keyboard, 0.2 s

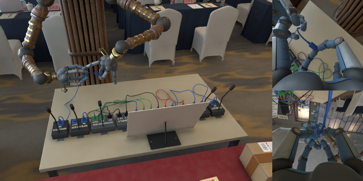R -346 754 1201, 96 5 28, -19 -60 78, 38, tips 0 -29 179, 29 0 179, 0 28 179, -29 0 179. L -254 786 1226, -59 81 6, -9 -14 99, 8, tips 0 14 162, 119 0 176, 0 -14 162, -128 0 172. Base. Camera 965, 0 60 80, 100 0 0

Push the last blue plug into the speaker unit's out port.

R> d7 r1 k6 q4 l1 z10 thumb 0 -4 0 index 5 0 0 middle 0 5 0 ring -5 0 0 L> x8
